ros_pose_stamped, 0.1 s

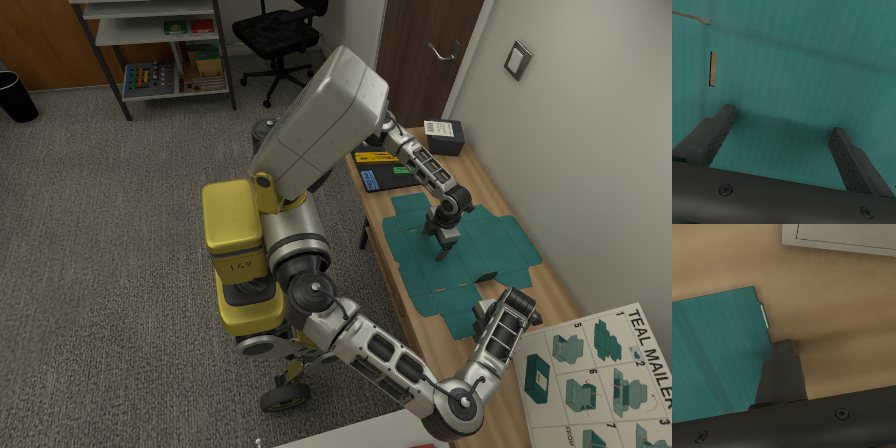R 478 -304 12, 0 0 -100, -1 -100 0, 0. L 480 -11 15, 1 0 -100, 0 -100 0, 90. Base. Camera -23 -491 919, 21 55 -81, 96 -26 7
right_pose: {position: {x: 0.4781, y: -0.3038, z: 0.0121}, orientation: {x: -1.000, y: 0.007, z: -0.002, w: 0.002}}
right_gripper: {position: 0.0000}
left_pose: {position: {x: 0.4799, y: -0.0113, z: 0.0148}, orientation: {x: -1.000, y: 0.002, z: -0.003, w: 0.000}}
left_gripper: {position: 0.0900}
base: {forward: 0.0000, left: 0.0000, turn_left: 0.000}

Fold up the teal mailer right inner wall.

right_pose: {position: {x: 0.4788, y: -0.2967, z: 0.0150}, orientation: {x: -1.000, y: 0.003, z: -0.003, w: 0.027}}
left_pose: {position: {x: 0.4799, y: -0.0112, z: 0.0028}, orientation: {x: -1.000, y: 0.007, z: -0.001, w: 0.000}}
